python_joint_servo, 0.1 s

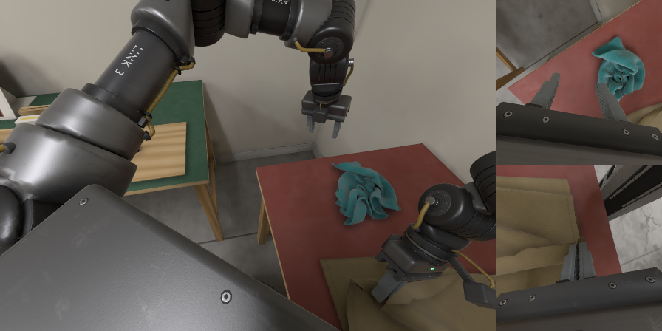R joints 98 33 -103 134 -68 31 -25, 272 -181 119, -55 7 -83, -51 77 39, 4. L joints 111 10 -111 84 -60 14 -16, 611 43 183, 19 -19 -96, -10 -98 18, 61. Torso joints 695. Base. Head 28 52. Camera 117 36 575, 54 29 -79, 47 -88 0
right.servo_j([1.718, 0.571, -1.800, 2.344, -1.182, 0.539, -0.438])
right.gripper.move(0.004)
left.servo_j([1.941, 0.166, -1.939, 1.474, -1.056, 0.249, -0.282])
left.gripper.move(0.061)
torso.move(0.695)
base.move(0.000, 0.000, 0.000)
head.move(0.489, 0.907)

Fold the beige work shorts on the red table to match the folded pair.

right.servo_j([1.698, 0.466, -1.840, 2.231, -1.234, 0.587, -0.472])
right.gripper.move(0.001)
head.move(0.489, 0.906)
